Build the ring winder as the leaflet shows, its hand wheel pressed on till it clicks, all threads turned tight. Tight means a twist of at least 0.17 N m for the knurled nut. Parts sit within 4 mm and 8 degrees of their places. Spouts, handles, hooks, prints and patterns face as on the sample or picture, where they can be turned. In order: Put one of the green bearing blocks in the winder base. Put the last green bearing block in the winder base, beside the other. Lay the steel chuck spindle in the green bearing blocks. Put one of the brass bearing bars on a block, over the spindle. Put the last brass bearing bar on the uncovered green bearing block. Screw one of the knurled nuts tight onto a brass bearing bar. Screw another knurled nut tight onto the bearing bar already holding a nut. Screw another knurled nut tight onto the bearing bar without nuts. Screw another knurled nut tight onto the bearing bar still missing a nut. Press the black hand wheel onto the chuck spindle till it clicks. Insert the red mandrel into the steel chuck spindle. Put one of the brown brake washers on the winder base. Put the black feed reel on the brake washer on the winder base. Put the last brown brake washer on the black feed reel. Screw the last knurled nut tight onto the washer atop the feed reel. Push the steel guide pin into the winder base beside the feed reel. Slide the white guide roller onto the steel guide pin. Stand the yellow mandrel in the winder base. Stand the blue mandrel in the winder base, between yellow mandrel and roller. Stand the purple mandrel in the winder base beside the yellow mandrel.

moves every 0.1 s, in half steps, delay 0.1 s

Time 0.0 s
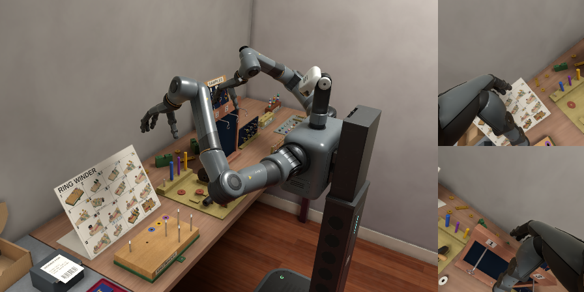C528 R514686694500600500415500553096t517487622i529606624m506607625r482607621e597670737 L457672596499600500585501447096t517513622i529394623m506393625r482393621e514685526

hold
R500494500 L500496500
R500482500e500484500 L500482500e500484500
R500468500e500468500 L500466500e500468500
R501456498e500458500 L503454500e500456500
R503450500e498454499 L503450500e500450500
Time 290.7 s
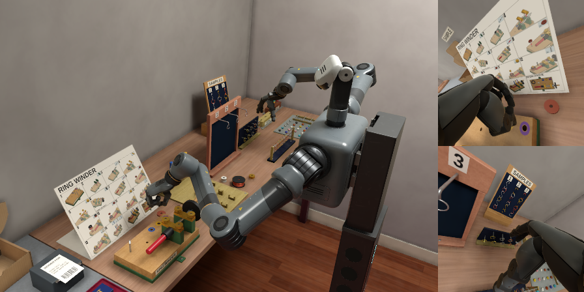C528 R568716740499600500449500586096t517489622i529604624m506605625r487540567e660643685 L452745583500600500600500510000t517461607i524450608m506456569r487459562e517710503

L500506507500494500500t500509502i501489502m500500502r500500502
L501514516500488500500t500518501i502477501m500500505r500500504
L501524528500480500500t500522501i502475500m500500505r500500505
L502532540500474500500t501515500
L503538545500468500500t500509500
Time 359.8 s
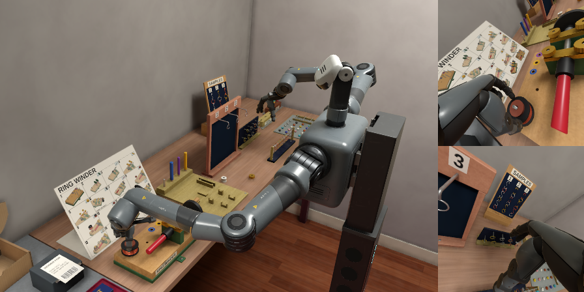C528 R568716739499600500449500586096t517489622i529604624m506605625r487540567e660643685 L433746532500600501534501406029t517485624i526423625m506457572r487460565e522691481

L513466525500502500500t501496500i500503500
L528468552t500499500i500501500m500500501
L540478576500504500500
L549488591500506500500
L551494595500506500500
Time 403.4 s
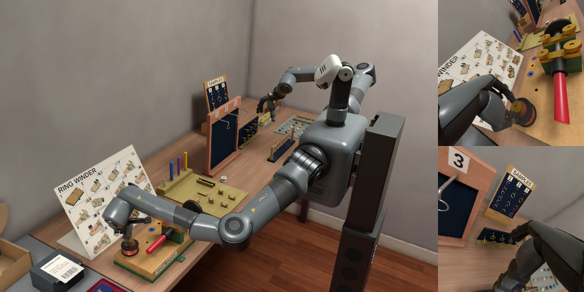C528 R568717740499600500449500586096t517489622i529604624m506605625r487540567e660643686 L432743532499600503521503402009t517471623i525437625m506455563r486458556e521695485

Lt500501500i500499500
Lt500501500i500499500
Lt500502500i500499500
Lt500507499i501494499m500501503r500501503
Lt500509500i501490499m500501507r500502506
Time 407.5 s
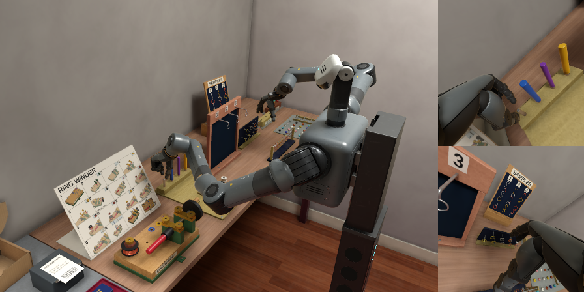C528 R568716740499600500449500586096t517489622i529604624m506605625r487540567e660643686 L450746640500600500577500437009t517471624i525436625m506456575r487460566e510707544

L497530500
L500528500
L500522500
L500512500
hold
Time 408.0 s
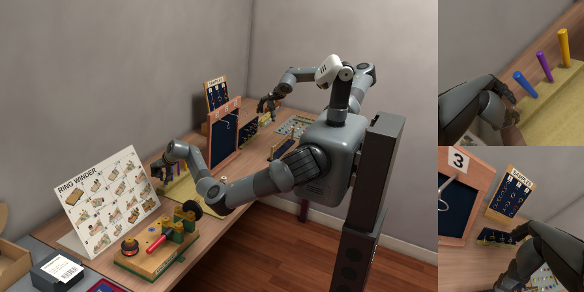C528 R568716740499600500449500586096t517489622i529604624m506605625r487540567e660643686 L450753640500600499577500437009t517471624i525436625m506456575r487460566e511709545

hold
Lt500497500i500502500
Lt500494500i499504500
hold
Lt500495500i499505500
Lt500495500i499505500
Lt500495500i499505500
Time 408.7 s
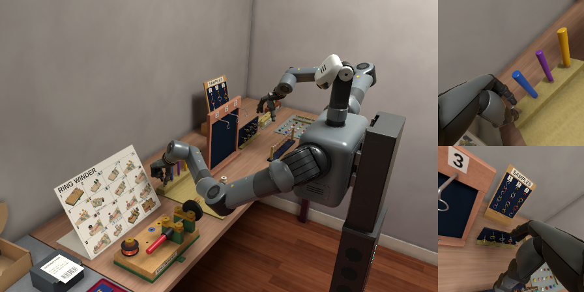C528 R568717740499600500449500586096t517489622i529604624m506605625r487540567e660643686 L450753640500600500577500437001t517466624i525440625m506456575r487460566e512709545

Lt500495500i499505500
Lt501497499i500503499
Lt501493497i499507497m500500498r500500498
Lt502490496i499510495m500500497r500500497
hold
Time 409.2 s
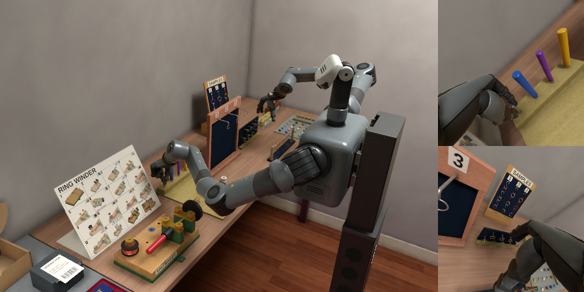C528 R568716740499600500449500586096t517489622i529604624m506605625r487540567e660643686 L450753640500600500577500437000t516463624i524443625m506456574r487460566e512709545

Lt502490497i499510496m500500497r500500497
Lm500500497r500500497
Lm500500497
Lt503490497m500500497r500500497
hold
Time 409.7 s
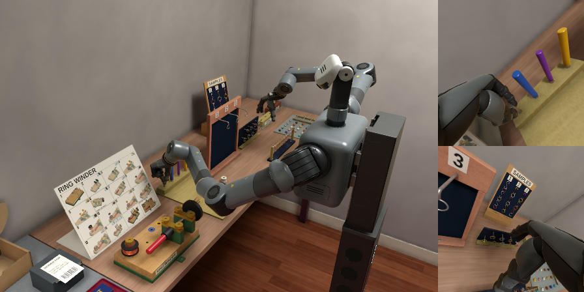C528 R568717740499600500449500586096t517489622i529604624m506605625r487540567e660643686 L450753640500600499577500437000t515462623i524444624m506456569r487460561e512709545

Lm500500497r500499497
hold
Lm500500497r500499498
hold
hold
L500486500m500499499r500499499
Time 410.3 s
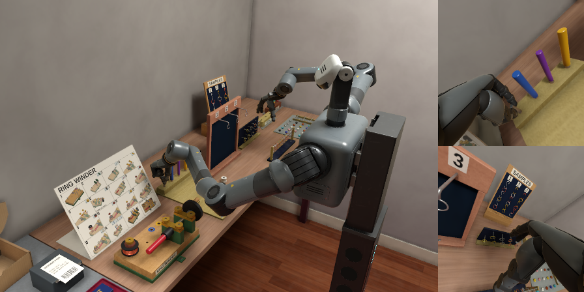C528 R568717740499600500449500586096t517489622i529604624m506605625r487540567e660643686 L450753640500600499577500437000t515462623i524444624m506456565r487458557e512709545

L500470500e491488495
L498450499e486482495
L500436493e486482489
L499446456e489492456
L498464418e494504422
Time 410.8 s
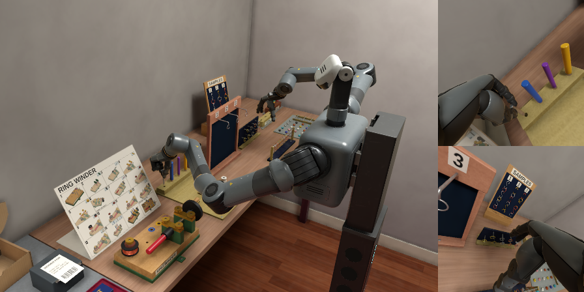C528 R568717740499600500449500586096t517489622i529604624m506605625r487540567e660643686 L450743639500600500577500437000t515462623i524444624m506455564r486458556e509706543

L496482394e503510404
L497494386501500498500e511510400
L497500386e519506401
L497504389e523502404
L499502390e526496407
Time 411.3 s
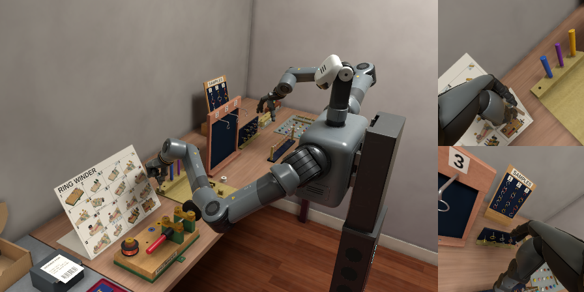C528 R568716739499600500449500586096t517489622i529604624m506605625r487540567e660643686 L449738612500600501578501437000t515462623i524444624m506455564r486458556e511708518

L498502388e531490408
L495502388t504490497e534484413
L497502389500500500500e538478415
L497500392
L497500389
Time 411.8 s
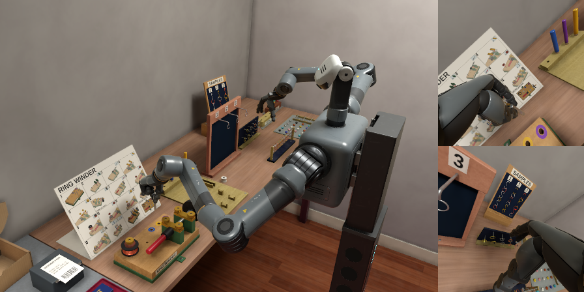C528 R568716739499600500449500586096t517489622i529604624m506605625r487540567e660643686 L448738582500600501577501437000t516462623i524444624m506455564r486458556e519705494

L497500389
L497502392
L497506399
L497510412
L498516443
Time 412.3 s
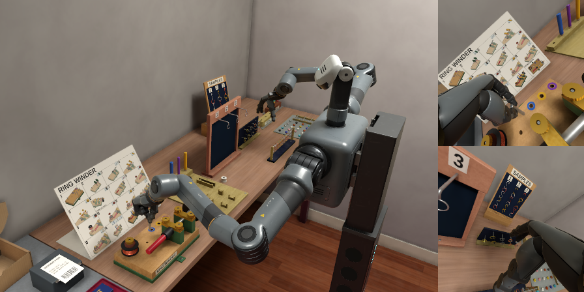C528 R568716739499600500449500586096t517489622i529604624m506605625r487540567e660643685 L447739552500600501577501437000t516462623i524444625m506455564r486458556e532696475

L500520474
L499514492
hold
hold
hold
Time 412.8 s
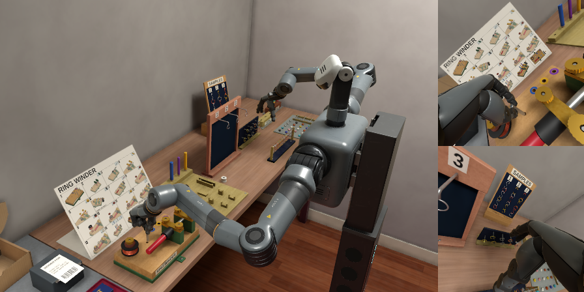C528 R568717740499600500449500586096t517489622i529604624m506605625r487540567e660643685 L447742544500600501577501437000t516462623i524444625m506455564r486458556e536695472

hold
hold
L500500503
hold
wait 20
L500502500502500501500
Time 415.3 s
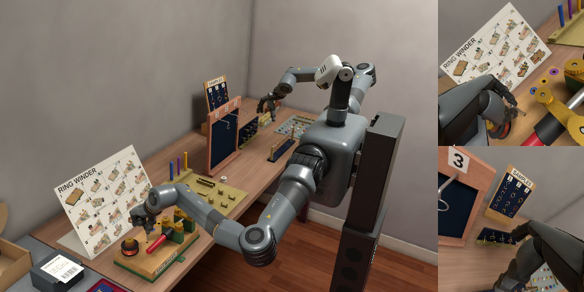C528 R568716740499600500449500586096t517489622i529604624m506605625r487540567e660643685 L447742545500600501577500437000t516462623i524444625m506455564r486458556e536695472

L498504499505500504500
L497506498505500506500
L500510497
L501512498
L500512500
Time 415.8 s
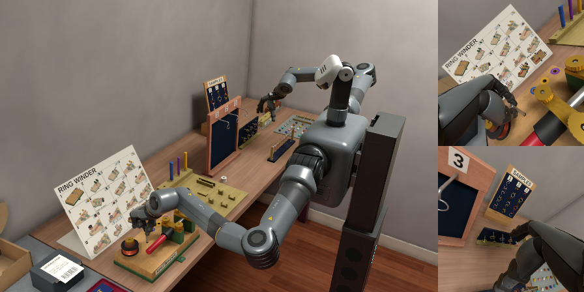C528 R568716740499600500449500586096t517489622i529604624m506605625r487540567e660643685 L446744544497600503577505437000t516462623i524444625m506455564r486458556e537697472

L499510502
L502510501
hold
L498498499
hold
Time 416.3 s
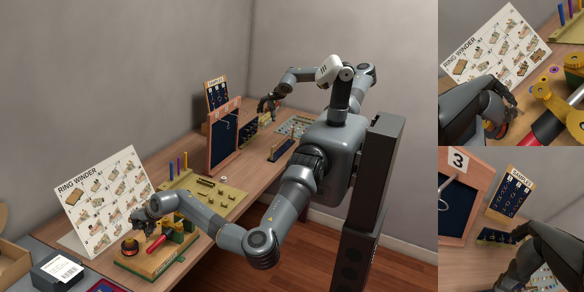C528 R568716740499600500449500586096t517489622i529604624m506605625r487540567e660643685 L446746544497600503577505437000t516462623i524444624m506455564r486458556e538698472

hold
L502498501
hold
hold
hold
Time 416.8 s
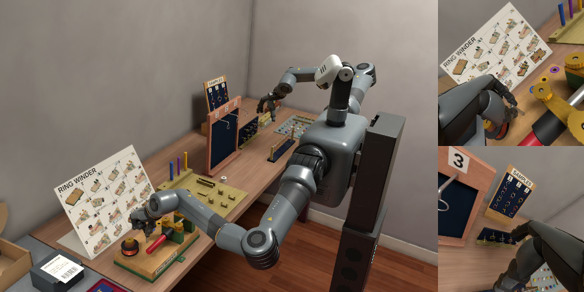C528 R568716740499600500449500586096t517489622i529604624m506605625r487540567e660643685 L446746544497600503577504437000t516462623i524444625m506455564r486458556e537697472

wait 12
Lt503492498i499508497
Lt501497499i500503499
Lt500501500i500499500
Lt500501500i500499500
Lt500502500i500498500
Lt500502500i500498500
Lt500504500i500497500
Lm500500502r500501502
Lt501503500m500501506r500501505
Li500499500m500500506r500500506
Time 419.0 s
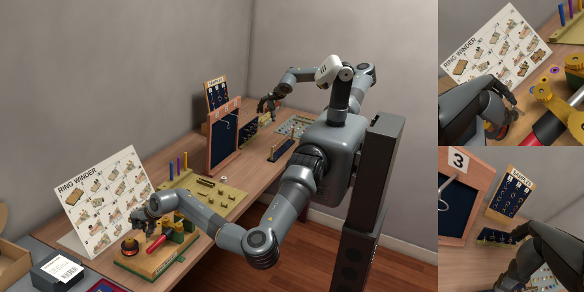C528 R568716740499600500449500586096t517489622i529604624m506605625r487540567e660643685 L446745545497600503577505437004t516467624i525439625m506455564r486458557e537697472

L501498498m500500506r500501505
L501488498m500500505r500501505
L500478500m500501505r500501504
L502470497498500499500
L503466492497500498500
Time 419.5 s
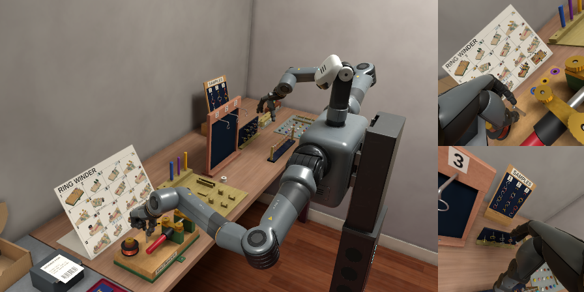C528 R568716740499600500449500586096t517489622i529604624m506605625r487540567e660643686 L446743544497600503577505437005t517469624i525439625m506456573r487459565e537696472

L507476488496500495500r500500501
L509488485496500495500
L507500488
L502506494498500499500
hold
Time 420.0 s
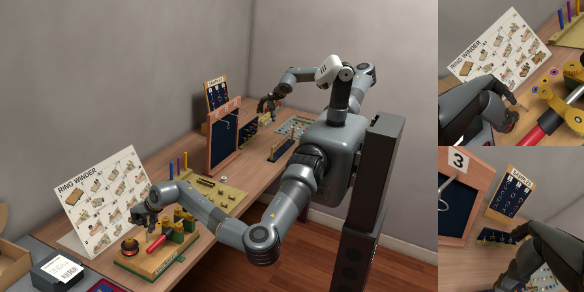C528 R568716740499600500449500586096t517489622i529604624m506605625r487540567e660643685 L448738541500600500577500437005t517469624i525439625m506457575r487459567e538692470

hold
hold
hold
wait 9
L500506500
L502514501
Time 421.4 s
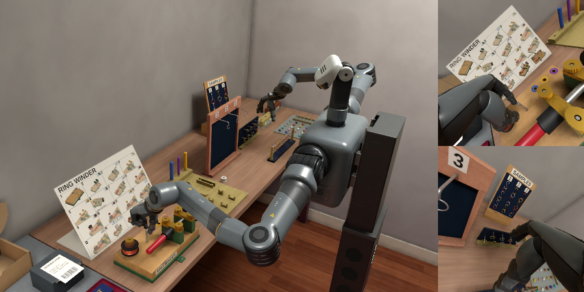C528 R568716740499600500449500586096t517489622i529604624m506605625r487540567e660643685 L448739541500600500577500437005t517469624i525439625m506457575r487459567e538693470

L502514501
L501512498
L502516497
L502518497i500498501
L501516498
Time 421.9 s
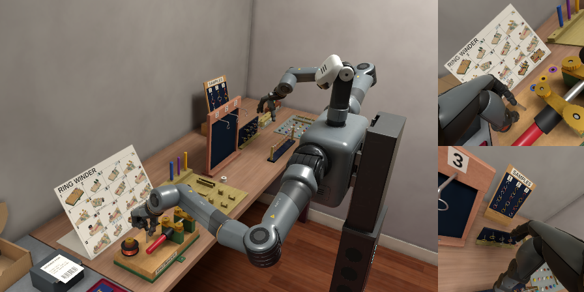C528 R568716740499600500449500586096t517489622i529604624m506605625r487540567e660643686 L448741541499600500577501437004t517469624i525441624m506457575r487459567e538694470

L501514498
Li500496501
Li500495501
hold
Li500495502
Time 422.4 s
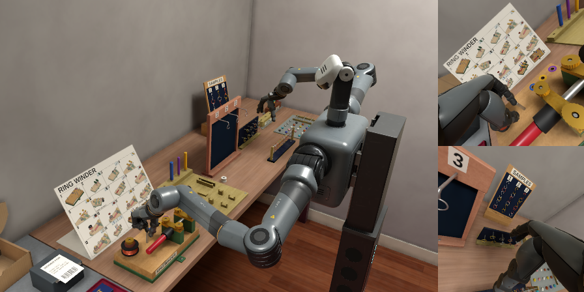C528 R568717740499600500449500586096t517489622i529604624m506605625r487540567e660643686 L449742541499600501577501437004t517469624i525440624m506457575r487459567e538694470

L498514499
L498520499i500496501
L500522497
L500524497
L500526497
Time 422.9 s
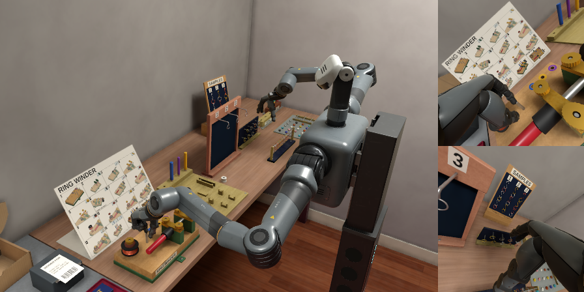C528 R568717740499600500449500586096t517489622i529604624m506605625r487540567e660643686 L448744541499600501577501437005t517469624i525437625m506457575r487459567e538695470

L500524497
L500524497
L500524497i500497501
L501520498i500497501
L502520497
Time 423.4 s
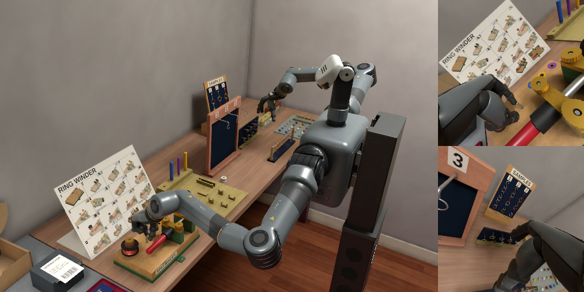C528 R569716740499600500449500586096t517489622i529604624m506605625r487540567e660643685 L448746542499600501577502437004t517469624i525439624m506457575r487459567e538696471

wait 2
Li500495502
hold
L501508498
L500498500i500494502
L499496502
hold
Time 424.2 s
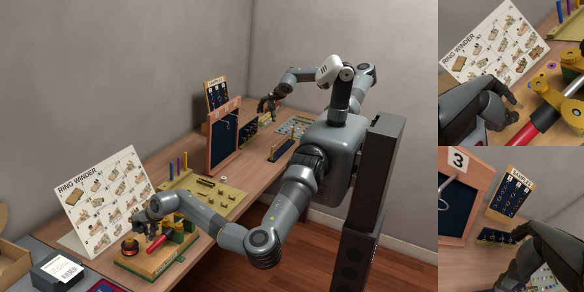C528 R568717739499600500449500586096t517489622i529604624m506605625r487540567e660643685 L448746541500600501578501437005t517469624i525437626m506457575r487459567e538696471

Li500502499
Li500504498
hold
hold
hold
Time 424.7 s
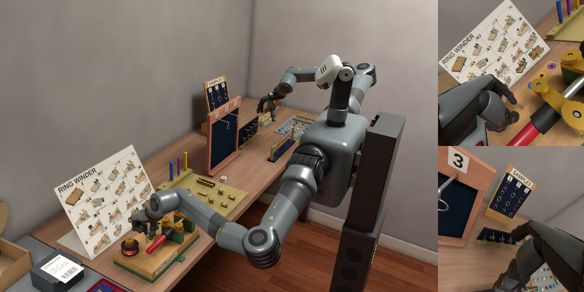C528 R568716740499600500449500586096t517489622i529604624m506605625r487540567e660643685 L448746542500600500577500437005t517469624i525438625m506457575r487459567e538696471

hold
hold
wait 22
L501486498t500503500i500498500
L501470498t500505500i500495500
L498450499t500505500
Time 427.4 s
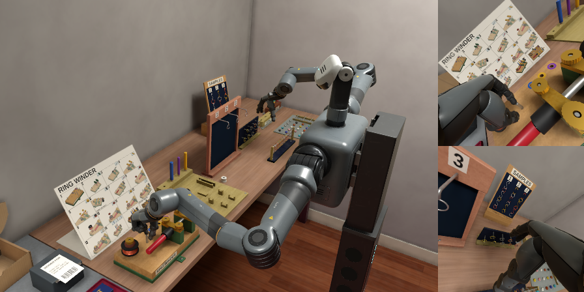C528 R568716740499600500449500586096t517489622i529604624m506605625r487540567e660643685 L448745542500600500577500437006t517469624i525438625m506457575r487459567e538695471

L499432502500502500500
L500410503500504500500
L505404509501506498500t500503500i500497500
L521424541501508498500t500507500i501493500
L536454571498508499500t500507500
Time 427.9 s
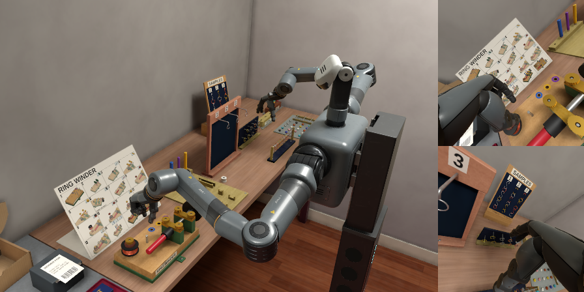C528 R568716740499600500449500586096t517489622i529604624m506605625r487540567e660643685 L449724542500600501576500435013t517474624i525433625m506457575r487459567e536688469

L546492588498508499500
L549518593500506500500
L549528593502506501500
L548530592502506501500
L548532592501506498500
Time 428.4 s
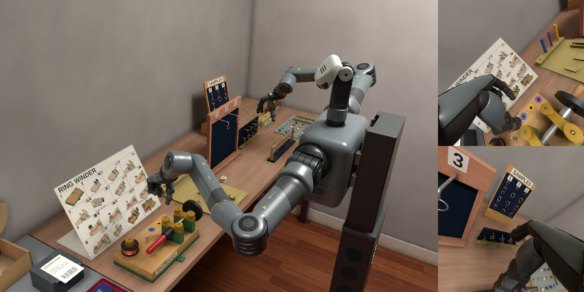C528 R568717740499600500449500586096t517489622i529604624m506605625r487540567e660643686 L461722565500600500571500430023t517481624i526426625m506457575r487459567e529688474

L549532593501506498500
L551530595502506501500
L549530593502506501500
L549532593500506500500
L549532591500506500500
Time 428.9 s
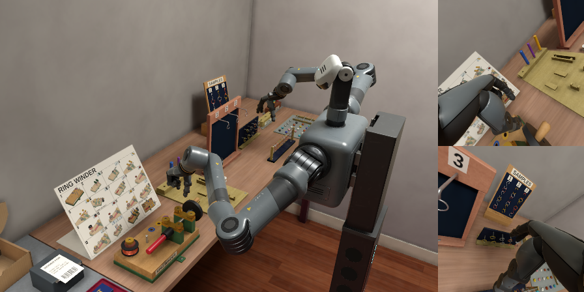C528 R568716740499600500449500586096t517489622i529604624m506605625r487540567e660643685 L475731591500600500567500426023t517481624i526426625m506457575r487459567e520700489

L549530593503508500500
L549530593503506500500
L550530592500506500500
L550530592500506500500
L549532593502506501500
